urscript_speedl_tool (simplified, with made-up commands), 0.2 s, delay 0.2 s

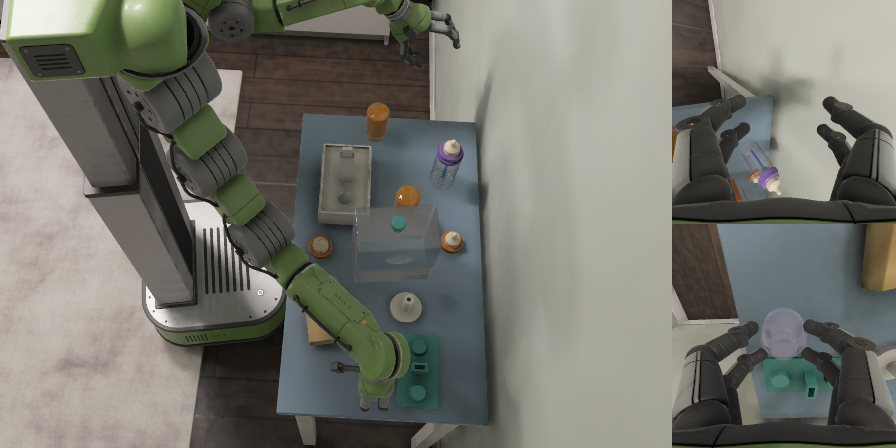R 96 1364 263, 0 100 0, 6 0 100, 49, tips 18 -35 146, 18 29 145, -18 29 145, -18 -29 145. L 250 1201 1011, 63 77 -1, 77 -63 5, 85, tips 19 51 146, 18 -50 147, -18 -50 147, -18 50 147. Base. Camera 1407, 1 91 42, 100 -1 0

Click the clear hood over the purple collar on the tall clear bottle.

right: speedl(in_tool([0.000, 0.000, 0.000, 0.00, 0.00, 0.00]), a=5)
right: rq_move(133)
right: set_thumb([0.000, 0.000, 0.000])
right: set_index([0.000, 0.000, 0.000])
right: set_middle([0.000, 0.000, 0.000])
right: set_ring([0.000, 0.000, 0.000])
left: speedl(in_tool([0.000, 0.000, 0.000, 0.00, 0.00, 0.00]), a=5)
left: rq_move(83)
left: set_thumb([0.000, 0.000, 0.000])
left: set_index([0.000, 0.000, 0.000])
left: set_middle([0.000, 0.000, 0.000])
left: set_ring([0.000, 0.000, 0.000])
set_base([0.000, 0.000, 0.00])
